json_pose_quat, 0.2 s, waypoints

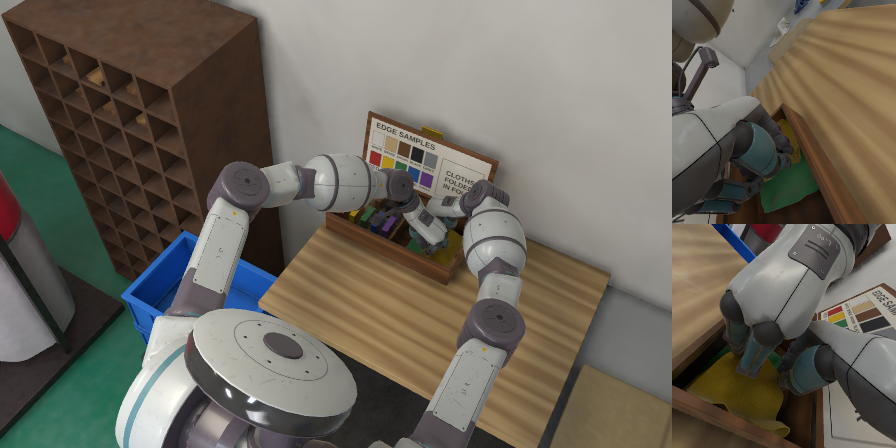R 967 78 60, 23 0 -97, 3 100 1, 0, tips 21 53 153, 29 69 153, 5 62 154. L 879 78 61, 23 1 -97, 2 100 1, 0, tips 19 -46 153, 31 -61 155, 5 -62 154. Base. Camera -220 -305 1524, 54 34 -77, 52 -85 -1
{"right": {"position": [0.967, 0.078, 0.060], "rotation": [0.116, 0.016, 0.993, 0.004], "gripper": 0.000, "thumb": [0.021, 0.053, 0.153], "index": [0.029, 0.069, 0.153], "middle": [0.005, 0.062, 0.154]}, "left": {"position": [0.879, 0.078, 0.061], "rotation": [0.115, 0.011, 0.993, 0.005], "gripper": 0.000, "thumb": [0.019, -0.046, 0.153], "index": [0.031, -0.061, 0.155], "middle": [0.005, -0.062, 0.154]}, "base": [0.000, 0.000, 0.000]}

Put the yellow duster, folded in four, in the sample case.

{"right": {"position": [0.968, 0.091, 0.055], "rotation": [0.118, 0.016, 0.993, 0.004], "thumb": [0.025, 0.084, 0.139], "index": [0.030, 0.053, 0.147], "middle": [0.007, 0.052, 0.149]}, "left": {"position": [0.879, 0.089, 0.056], "rotation": [0.114, 0.011, 0.993, 0.006], "thumb": [0.025, -0.077, 0.140], "index": [0.028, -0.041, 0.145], "middle": [0.007, -0.051, 0.149]}}
